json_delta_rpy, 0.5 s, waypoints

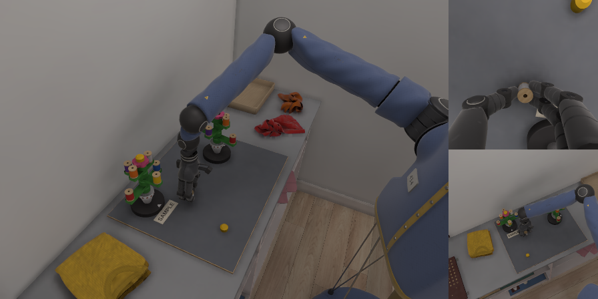R 830 -161 45, 0 1 -100, 15 99 1, 16, tips 0 -20 176, 15 19 177, -15 19 178. Base. Camera 595 651 987, 10 -75 -65, -98 -17 4

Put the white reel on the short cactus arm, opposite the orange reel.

{"arm": {"position": {"x": -1.7, "y": -39.0, "z": 66.1}, "grip": 0.01, "thumb": {"thumb_x": 0.0, "thumb_y": 9.4, "thumb_z": -3.5}, "index": {"index_x": 0.0, "index_y": -7.9, "index_z": -2.8}, "middle": {"middle_x": 0.0, "middle_y": -8.1, "middle_z": -2.6}}, "base": {"forward": 0.0, "left": 0.4, "turn_left": 0.0}}
